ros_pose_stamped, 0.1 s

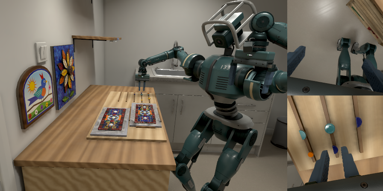R 189 -591 54, 0 1 -100, 85 -53 0, 24. L 329 292 307, 0 0 -100, 0 -100 0, 110. Base. Camera 995 629 449, -54 -79 -29, -84 55 5
right_pose: {position: {x: 0.1894, y: -0.5907, z: 0.0543}, orientation: {x: -0.874, y: -0.487, z: -0.003, w: 0.004}}
right_gripper: {position: 0.0242}
left_pose: {position: {x: 0.3294, y: 0.2921, z: 0.3073}, orientation: {x: 1.000, y: 0.000, z: 0.000, w: 0.000}}
left_gripper: {position: 0.1100}
base: {forward: 0.0000, left: 0.0000, turn_left: 0.000}

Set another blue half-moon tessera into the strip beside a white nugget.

right_pose: {position: {x: 0.1890, y: -0.5921, z: 0.0452}, orientation: {x: -0.874, y: -0.487, z: -0.002, w: 0.002}}
right_gripper: {position: 0.0214}
left_pose: {position: {x: 0.3294, y: 0.2919, z: 0.3070}, orientation: {x: 1.000, y: 0.000, z: 0.000, w: 0.000}}
